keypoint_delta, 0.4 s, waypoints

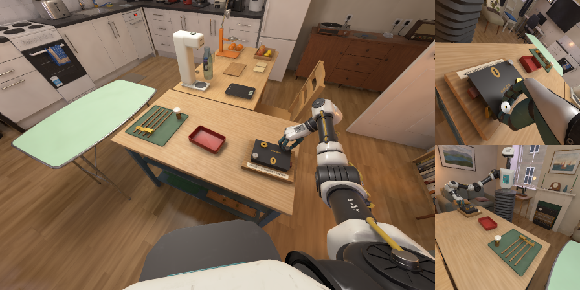R 357 587 449, 0 100 0, -100 0 -3, 21, tips 16 28 124, 24 63 125, 6 64 124, -10 43 56, -22 42 51. Base. Head -8 49. Camera 1425, 0 79 62, 100 0 0

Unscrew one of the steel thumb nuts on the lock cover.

R499500501510500483494501515t499496500i500505500m500506501r500499500l501499501 B500500500
